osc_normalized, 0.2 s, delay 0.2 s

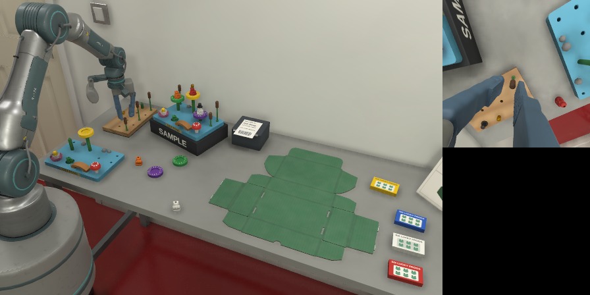R 610 108 91, 0 0 -100, -72 69 0, 24. Base. Camera -438 -874 901, 73 37 -57, 45 -89 -1

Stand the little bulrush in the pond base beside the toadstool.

[0.005, -0.002, -0.025, 0.000, 0.000, 0.000, 0.46, 0.000, 0.000, 0.000]
